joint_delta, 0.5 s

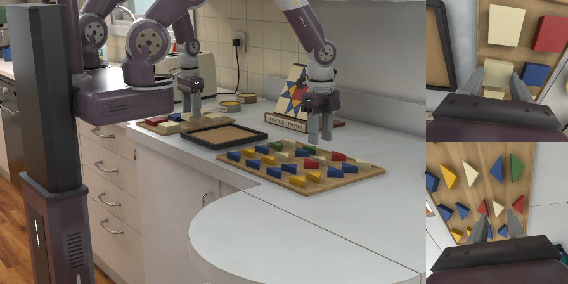R joints 27 42 19 87 0 32 61, 448 -383 79, -1 0 -100, 100 5 -1, 41. L joints 4 39 21 104 0 15 -7, 429 213 51, 1 0 -100, 6 100 0, 57. Torso joints 841. Base. Camera -617 -1460 499, 54 80 -27, 82 -57 -4

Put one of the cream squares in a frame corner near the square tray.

L383418516582513486618497 B500500500
